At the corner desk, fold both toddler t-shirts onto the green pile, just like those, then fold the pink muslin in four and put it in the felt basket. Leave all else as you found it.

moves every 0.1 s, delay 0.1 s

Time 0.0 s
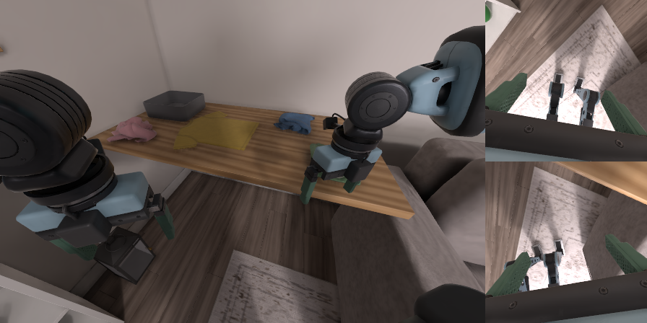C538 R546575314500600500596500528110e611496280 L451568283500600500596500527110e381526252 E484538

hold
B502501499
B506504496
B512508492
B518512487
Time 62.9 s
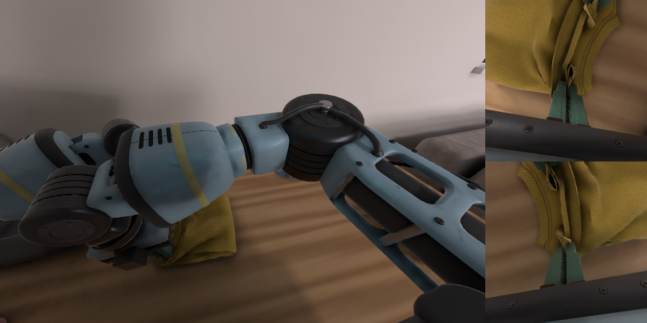C538 R455594290514598515596483522004e521529303 L450592317519598495404518476004e390548262 E484538

R499500500499500501512 L499500500500500500512
L498500500
R499500500500500501500 L497500499
R496500499500500503500 L495500498499501502500
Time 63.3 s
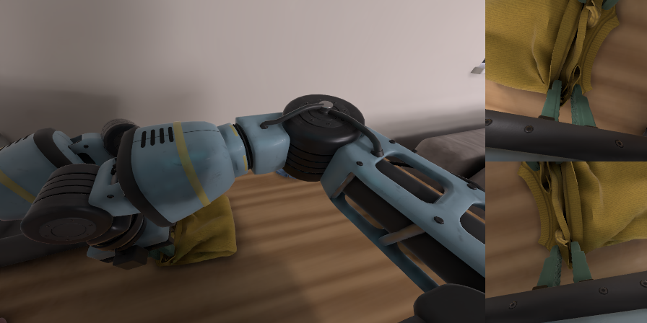C538 R455594290513598514596484522016e522529303 L450592317519598495404518476016e389548262 E484538

R493499498499500504503 L493499498499501504503
R491499497498500505500 L491499498499500505500
R489499497498500506500 L490498497498500506500
R491498498499500505500 L491498498498500506500
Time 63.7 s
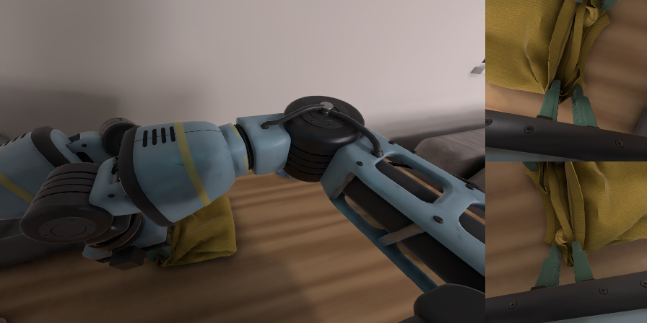C538 R453594289507599513597490522019e522530303 L447592316515599493404513477019e389547262 E484538

R493496498499500505505 L493497499499500505505
R496492499499500504500 L496493499499500503500
R499488499499499502503 L499487499499500502503
R500483499499499502500e504488500 L501482500500500502500
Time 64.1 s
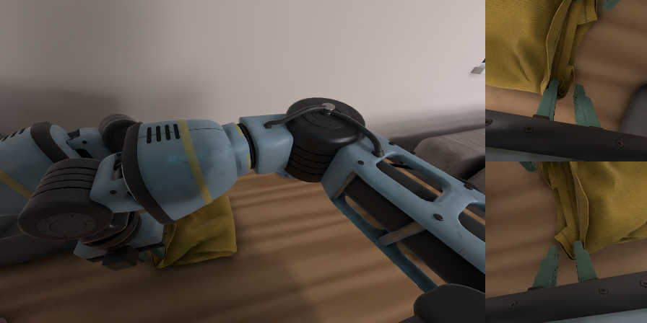C538 R449591288500599511597498523027e523530304 L444590315507599491403505476027e390544263 E484538

R500480500500500502503 L501480500500500502503
R501481500 L500481499
R501486500500500501503 L500486499499500501504e502489501
R502493500 L502493500
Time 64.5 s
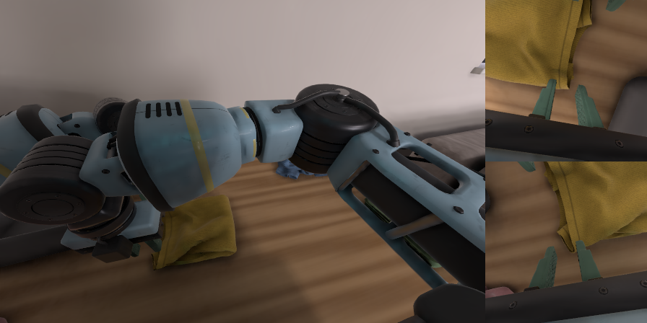C538 R449584288498599511597500523030e525526304 L444583315505599491403503476030e391541263 E484538

R504498500499500500504 L505498501500500501503
R508500501 L509500502
R513500502500500500503 L513500503500500500503
R518500504 L517500504
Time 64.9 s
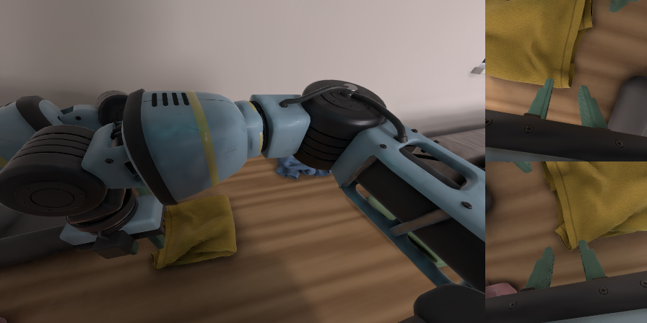C538 R452583288497599510597500523037e527525304 L446581315504599490403501477037e393539265 E484538

R520501505500500500503 L521501505500500500503
R524501505 L525501506
R527501506500500500503 L528501506500500501503
R531501507e530497508 L531501507
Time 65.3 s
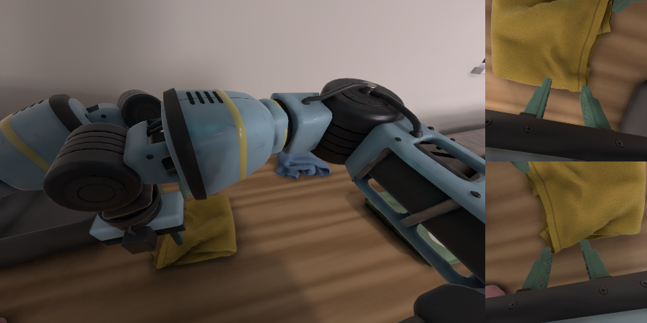C538 R460583290497599510597500523043e535525308 L455581318504599490403501476043e399539269 E484538

R534501507500500500503 L533501508500501500503e528496513
R536501508 L536502509e532496513
R538502509500500499503 L539502509500500500503e535498512
R541503509 L541503510e539499512
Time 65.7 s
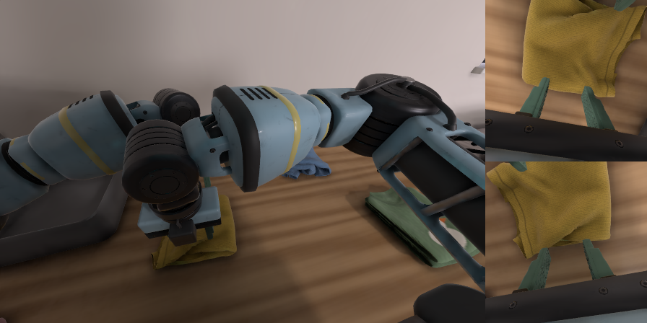C538 R475583293497599510597501523049e550525311 L469581321503599490403501477049e412538275 E484538

R540504508 L539503510501500501500
R525502505500500500500 L525501506
R508500502
L499500500
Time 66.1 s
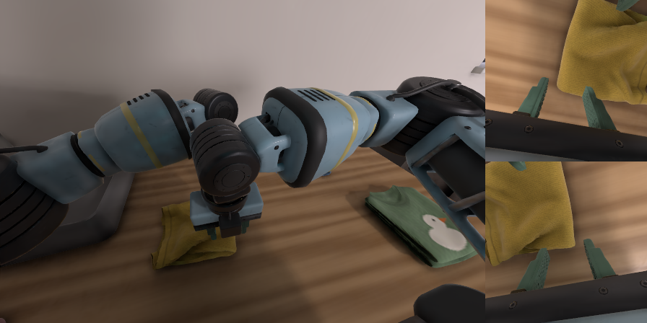C538 R490584296497599510597501523052e565526312 L484582324502599490403500477052e426538278 E484538

hold
R500501500 L500502500
R500507501500501500500 L500508500
R499514501 L500514501
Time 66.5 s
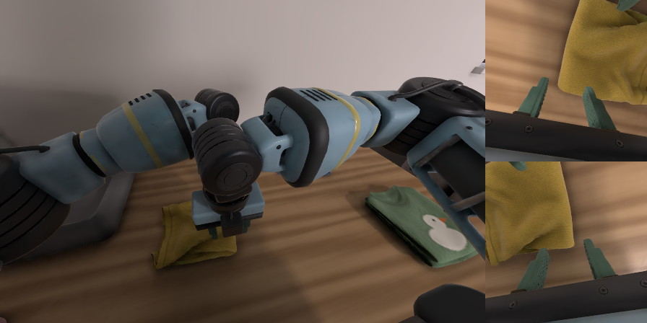C538 R490584297497599510597500523052e565526312 L485583324502599490403500477052e427538279 E484538

R499517501500502500500 L500516502500501500500
R499516502 L500516501
R499514501500502500500 L500515500500501500500
R499513501 L500513500
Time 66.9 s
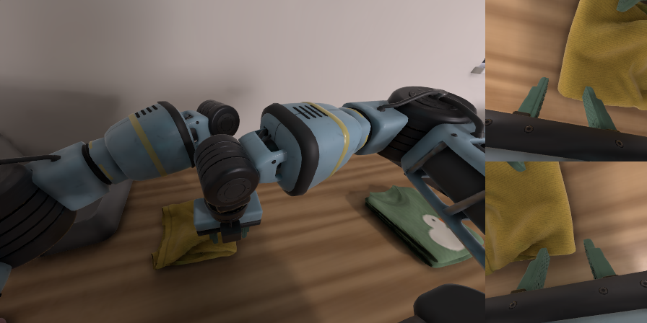C538 R489591297497599510598500521052e565529313 L485589325502599490402500478052e427542279 E484538

R500512500 L500511501
R500511500 L500511500
R500511500 L500510500
R500510500 L500510500
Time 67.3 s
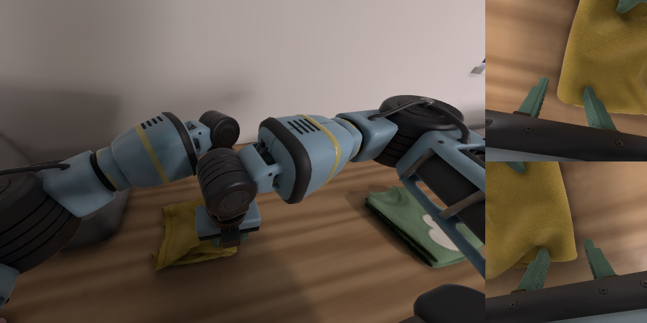C538 R489596297498599510598500520052e564533314 L485594325502599490402500478052e427545279 E484538

R500509500e499500500 L500509500
R500508500e499501500 L500508500
R500507500 L500508500
R500507500 L500508500
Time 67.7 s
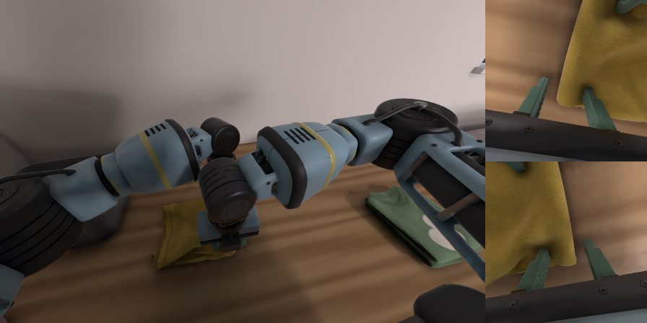C538 R489600297497599510598500520052e564534314 L485598325502599490402500478052e427547279 E484538

hold
hold
hold
R498506500499500499493 L497507499500500499493
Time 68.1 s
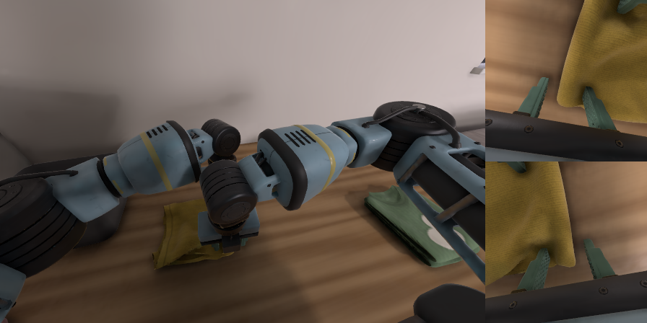C538 R489601298496599511598502520051e564535314 L485599325501600490402499478052e427547279 E484538

R496506500499500499486 L495507499500500498486
R496506499 L494507499499500498500
R497505499500500498492 L496507499499500498491
R496505499 L496507499
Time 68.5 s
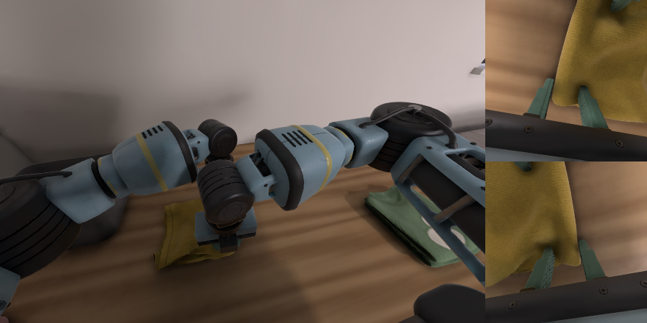C538 R487601297496599510598502520031e563535314 L483598325502600490402500478032e425547279 E484538

R497506500500500498490 L496507499500500499490
R497506499500500499490 L495507499499500499490
R498506500499500499490 L497507499499500499490e497500500
R498506500499500499500 L497507500
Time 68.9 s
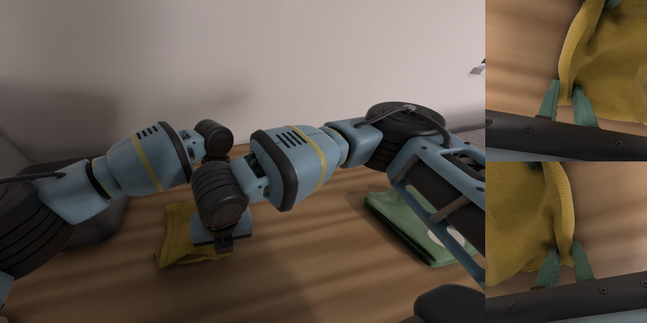C538 R486600297496599511598502520015e561535314 L481598325502599490402500478015e423547278 E484538

R498506499500500498493 L498507500500501499493
R498506500500500499493 L497507499
R498506500499500499495
R499506500499500499495 L498507500
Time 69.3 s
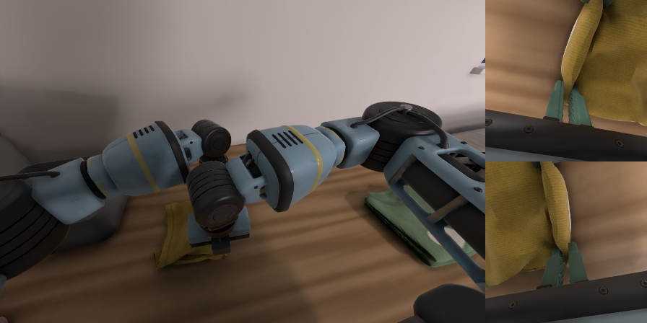C538 R485600297496599511598501519008e559535314 L480598324503600491402501479009e422546278 E484538

R499506500
hold
hold
hold
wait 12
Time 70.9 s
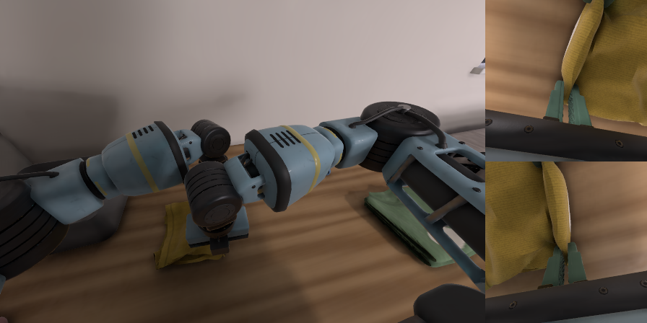C538 R484600297497599511598501519008e558535314 L480598324503600491402501479009e421547278 E484538

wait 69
R499500500 L497501500
R499493500 L497494499499500501500
R498487500 L497488500
R498483499500499500500 L498483500
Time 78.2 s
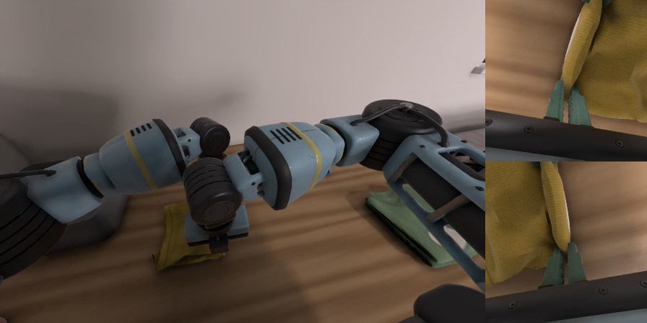C538 R484598296498599510598500519007e558534314 L480596324502599490402500479008e421546278 E484538

R498481499 L498480499
R498480499e499487498 L498479499
R498479499e499484498 L498479500
R499478499 L499479500
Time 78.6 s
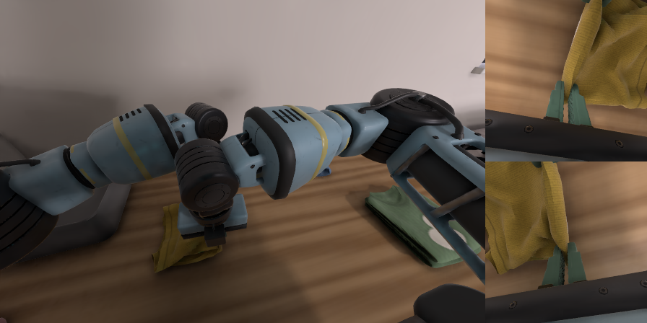C538 R483588296497599511598500520007e558528313 L479586324502599490402500479008e421540277 E484538

R498475499 L498476500
R497472499 L498473500e500482498
R497470499 L497469499
R497467499 L496466499
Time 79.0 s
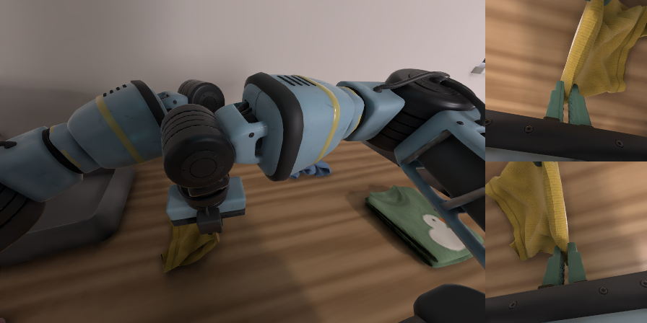C538 R482578296497599511598500520007e558523312 L478576323502599490402500479008e421536277 E484538

R497466499 L496466500e502479497
R497466499e498490497 L497465500e504472496
R497468499e496483494 L497468500e506475495
R497472500e497481493 L497471500e506485498
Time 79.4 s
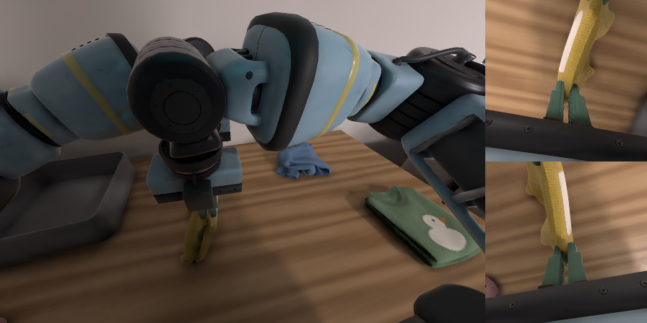C538 R481563295497599510598501520007e556517310 L476561323502599490402500480008e422526276 E484538

R497476500 L498476500
R499482500500498499500 L498482501500499500500
R503487502500493499500 L496488501501493500500
R507491503501487499500 L494492499501487499500
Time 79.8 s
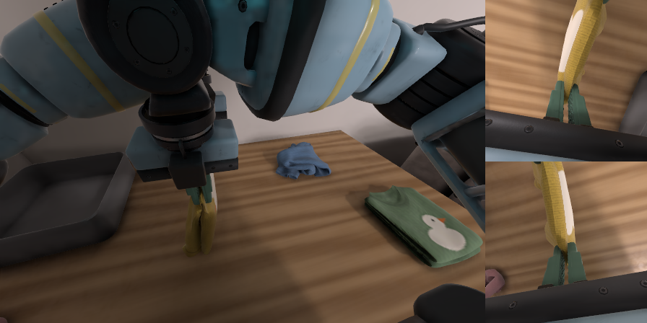C538 R480554295498599511597499522007e555511308 L475552323502599490402500478008e424521275 E484538

R509493504502484499500 L493493498502484499500
R509494504502483499500 L493493499502483499500
R509494505502483499500 L494493499502483499500
R509494506502484499500 L494494498502483499500
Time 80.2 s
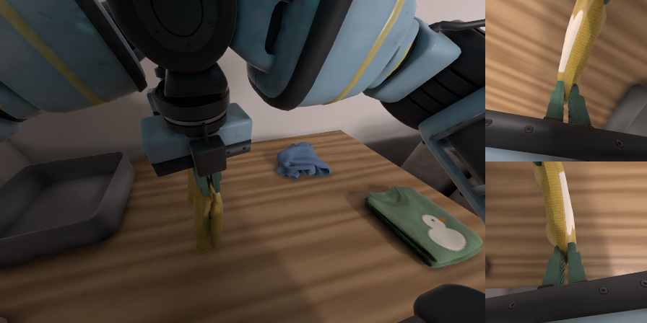C538 R484551297496599512589498545007e559511308 L472549323506600494411502455008e419520274 E484538

R510494507501484499500 L495494497502483499500
R510494508501484499500e512500500 L496494498501484498500e490494494
R510495508502484499500 L497495498501484498500
R510495508502483499500 L497495497502483499500
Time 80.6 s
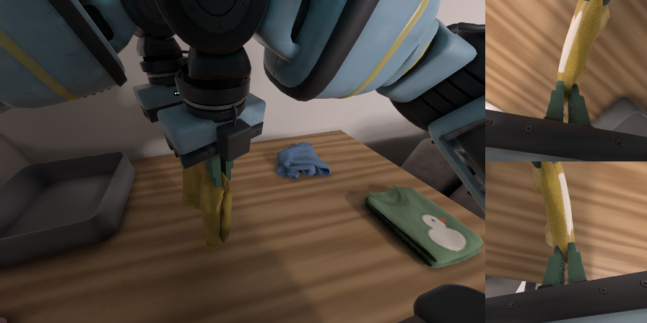C538 R488548300495599514576495565007e563512308 L470546322509600498425505435008e415518271 E484538

R510495509502483498500 L499495497502483499500
R510495511502484498500 L499495497502484499500
R510495511502484499500 L500496497501484499500
R510496511502483499500 L501496497501483499500
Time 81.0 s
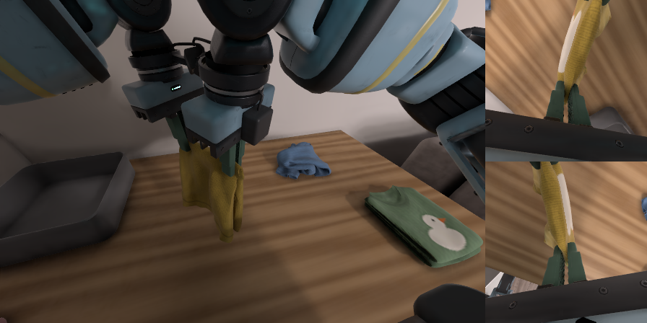C538 R492546305493599515558492581007e568514309 L470544320510599503443508418008e411516270 E484538

R510496511502483499500 L502496497502483499500
R510497512502484499500 L502496497502484499500e495494495
R510497513502484499500 L503497497502484498500e497492496
R510497513502483499500e514498497 L505497497502483498500
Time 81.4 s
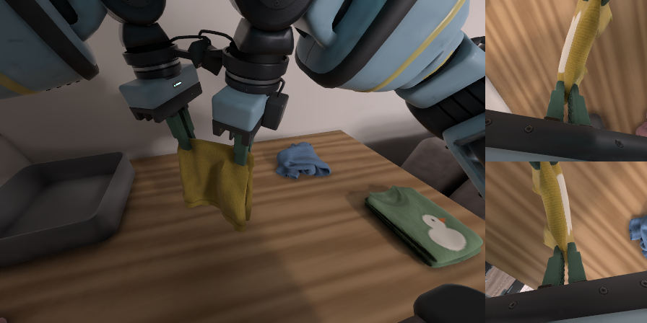C538 R497545310491598516536489593007e573516309 L470543319510599508466511407008e409514268 E484538

R510497513501483499500e515494495 L506497497502483499500
R510497513502484499500e513497496 L507497497501484499500
R509498514502484499500e509503499 L508498497501484499500
R509498515502484499500e509506500 L509499498502484499500
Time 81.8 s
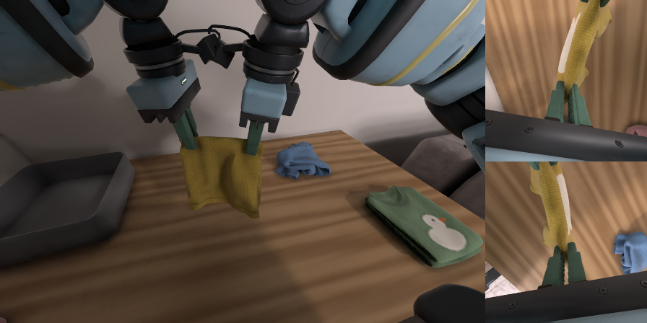C538 R501543315488598515511486598007e579516308 L473541318509599513490513401008e409511267 E484538

R510499515502483499500e508506500 L510499498502483499500
R510500515502483498500e509507500 L511499498502483499500
R510499515502483499500e507506500 L512499498502484499500
R509499514502485499500e507506500 L511499499502485498500
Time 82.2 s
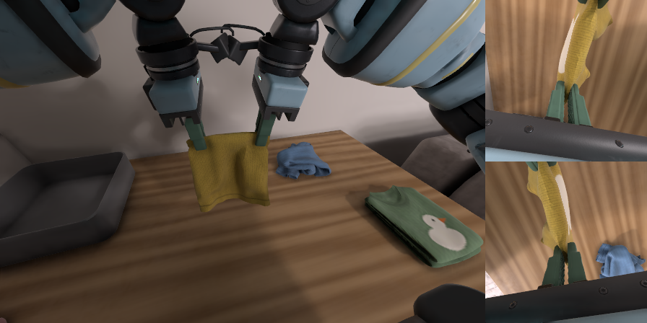C538 R505543322486598515486484598007e583518308 L478541317506598518516516403007e412509266 E484538

R506500508501491499500e503503500 L507499500501490499500
Re501501500
hold
hold
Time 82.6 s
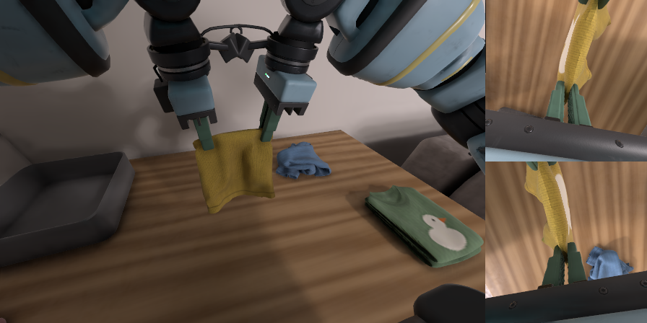C538 R507543325486598514475483595007e585520308 L480541316505598519527517405007e414507267 E484538

R500500500
hold
hold
hold
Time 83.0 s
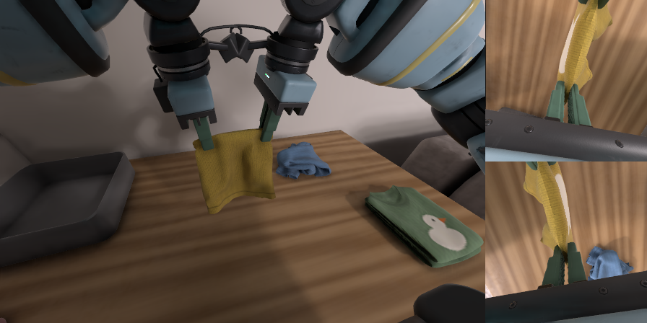C538 R507543325486598514475483595007e585520308 L480541316505598519527517405007e414507267 E484538

R500500500500499500500
hold
B500499500
B499497500
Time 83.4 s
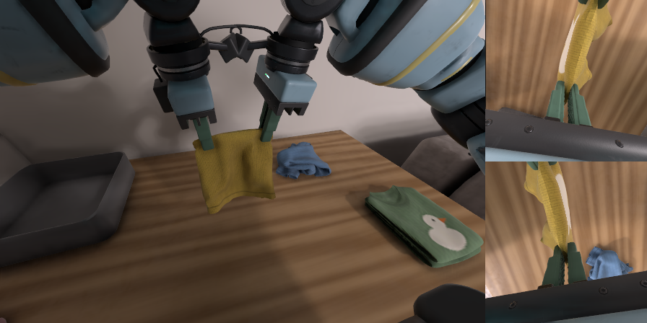C538 R507543325486598514475483595007e585520308 L480541316505598519527517405007e414507267 E484538

B498494500
B497491500
B496488500
B494485500
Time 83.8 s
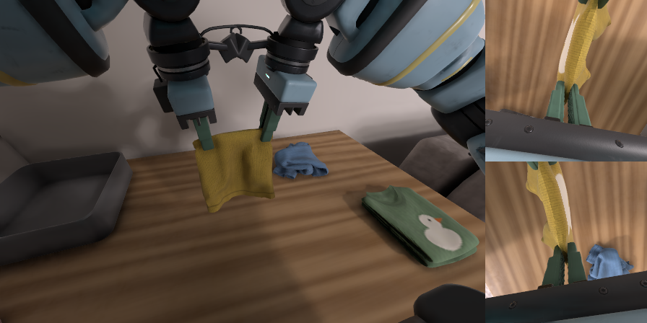C538 R507543325486598514475483595007e584520308 L480541316505598519527517405007e413507267 E484538

R500500500 B493482500
B493479500
B492476500
B491474499
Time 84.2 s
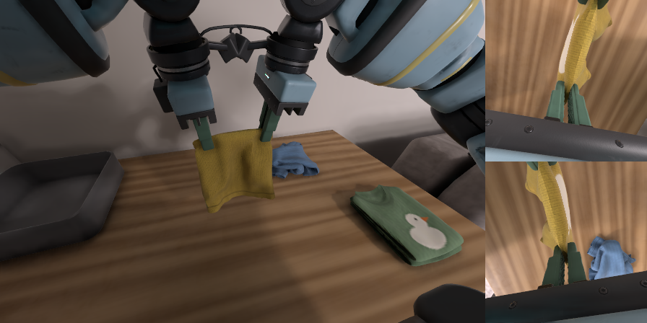C538 R507543325486598514475483595007e583520308 L480541316505598519527517405007e413507267 E484538

B490471499
B489469500
B489468500
B488466500
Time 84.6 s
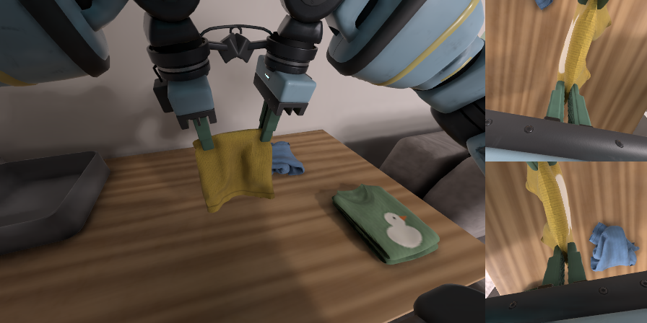C538 R507543325486598514475483595007e583520308 L480541316505598519527517405007e412507267 E484538

B487464500
B487463500
B487463499
B487461499
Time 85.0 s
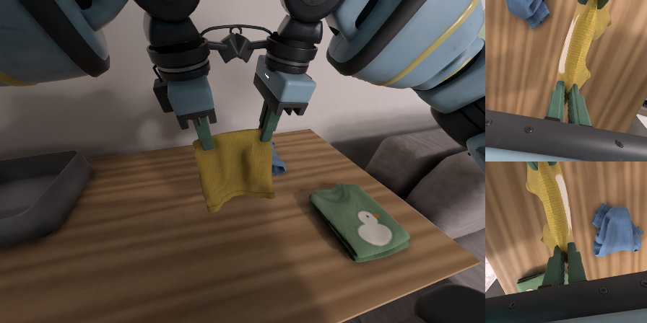C538 R507543325486598514475483595007e582520308 L480541316505598519527517405007e412507267 E484538

B486461500
B486461500
L500500499 B486461500
B487461499
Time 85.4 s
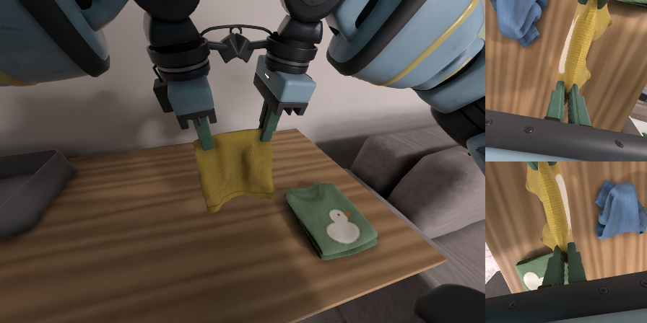C538 R507543325485598514475483595007e582520308 L480541316505598519527517405007e412507267 E484538

B487461500
B487462500
B487463500
B487464499
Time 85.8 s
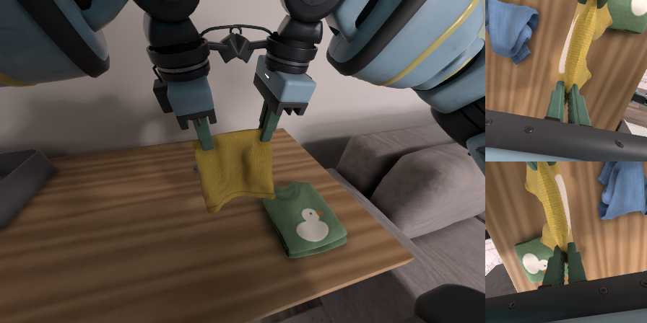C538 R507543325485598514475483595007e582520308 L480541316505598519527517405007e412507267 E484538

B487465499
B488467500
B489469500
B490472500
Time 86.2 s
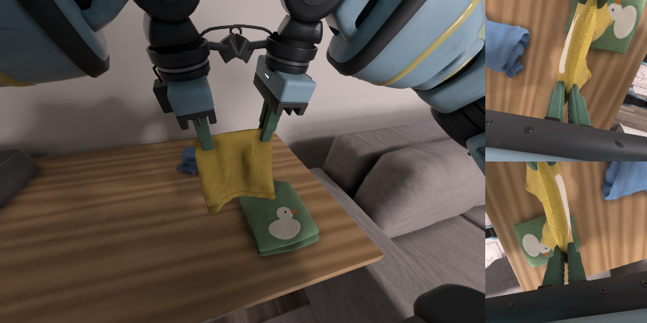C538 R507543325485598514475483595007e583520308 L480541316505598519527517405007e412507267 E484538

B491474500
B492476500
B493478500
B494481499
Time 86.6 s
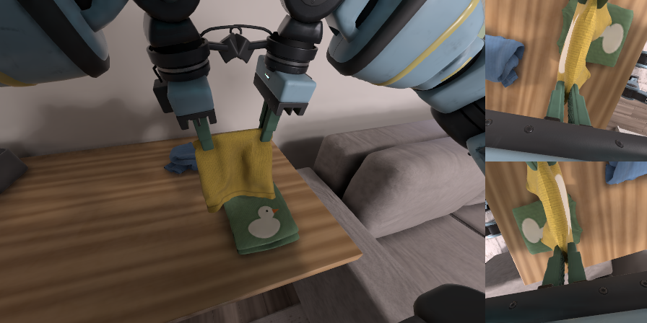C538 R507543325485598514475483595007e584520308 L480541316505598519527517405007e414507267 E484538

B494484499
B495487500
B496490501
B498494500
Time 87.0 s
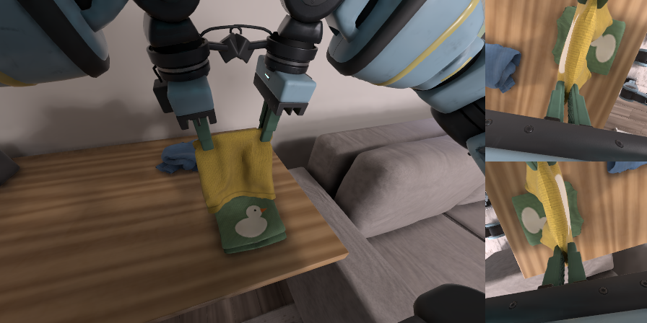C538 R507543325485598514475483595007e584520308 L480541316505598519527517405007e413507267 E484538

B499497500
hold
hold
hold
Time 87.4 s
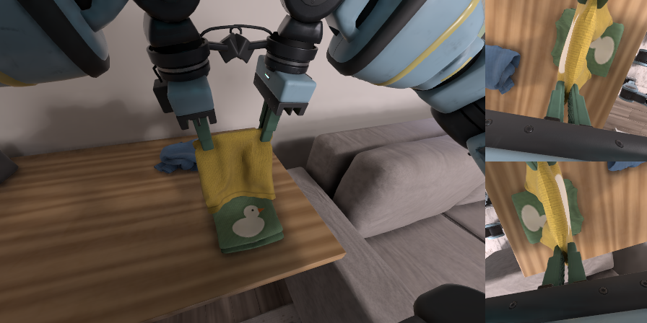C538 R507543325485598514475483595007e585520308 L480541316505598519527517405007e414507267 E484538

hold
hold
hold
hold
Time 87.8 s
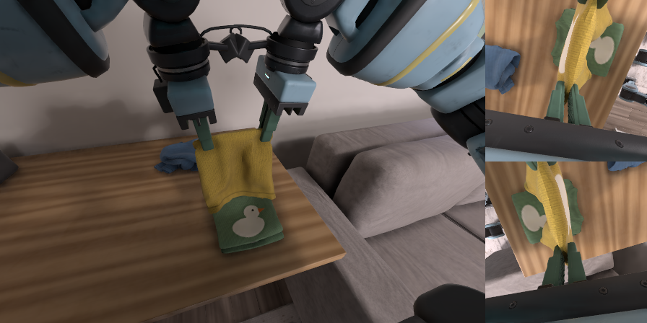C538 R507543325486598514475483595007e585520308 L480541316505598519527517405007e414507267 E484538

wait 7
R500500503 L500500503
R497500516501500500500 L497500516502500501500
R494501530503500501500 L494501530503500501500
R494502535504500501500 L493502535503500501500
R494502534504500501500 L493502534504499501500
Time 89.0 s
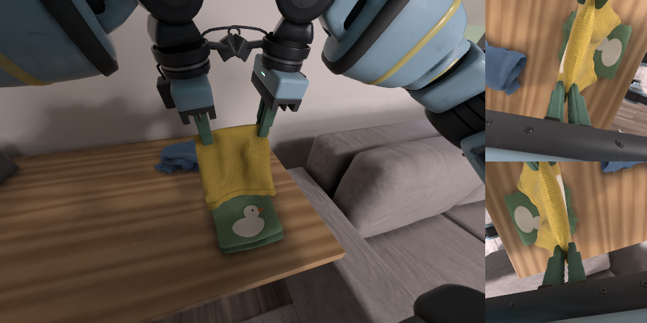C538 R506543332485598516475481595007e583521309 L479541323505598522527520406007e416508268 E484538

R494502532504500501500 L494502531504499501500
R495503529504500501500e493500502 L494503528504500501500e511502504
R495504526504500501500 L495504526504500501500e510501503
R495503524504500502500 L495503524505499501500
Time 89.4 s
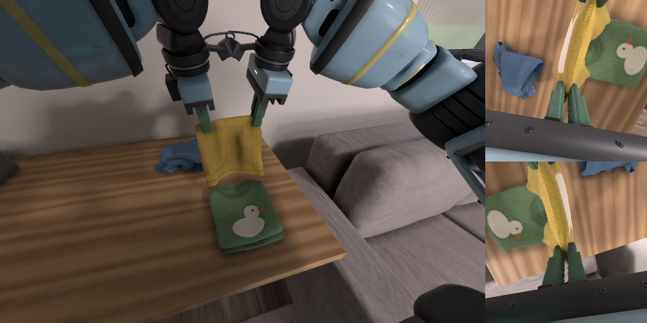C538 R503544345484597521475476594007e578522310 L476542337503597526527524407007e421510271 E484538

R495504520504500502500 L495504520505499501500
R496505518504500501500 L495504517504500501500
R496507515504500500500 L496507515503500501500
R496510513 L497510513502500501500
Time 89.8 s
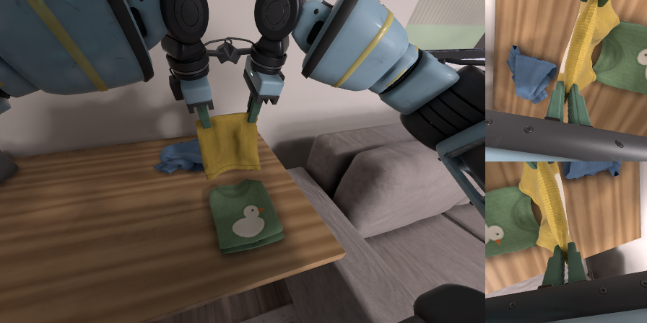C538 R501546356482595526476470592007e575523311 L474544347502595532527530409007e425513272 E484538

R497514512502500501500 L497514512502500501500
R497516511 L497515510
R498514508502500501500 L497514508502500500500
R499511504 L498511504502500500500
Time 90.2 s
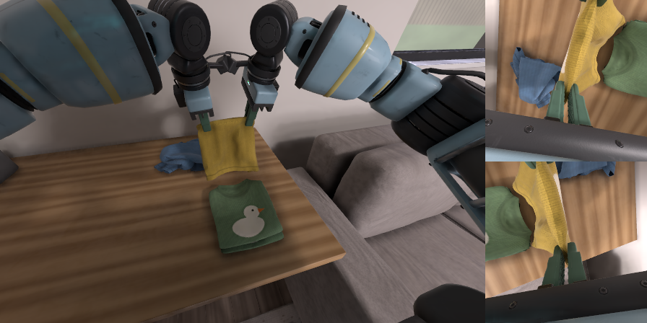C538 R500551360481594528476468592007e575526312 L473550351501594534527532409007e426516274 E484538

R501507499502500500500 L500507499
R502504495 L502504494501499500500
R503502489 L503503489
R504502484e512499497 L504502484501500500500e489494496
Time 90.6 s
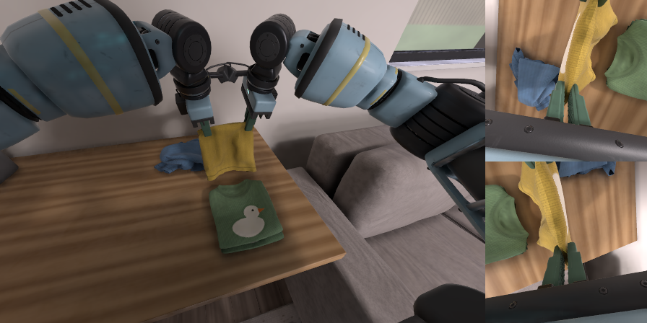C538 R500555360481593531476465591007e576528312 L473553351501593536527534410007e424517274 E484538

R505502481501500500500 L506501481
R506501479 L506501479
R506501479 L506502479
R506503480 L506503480500500500500
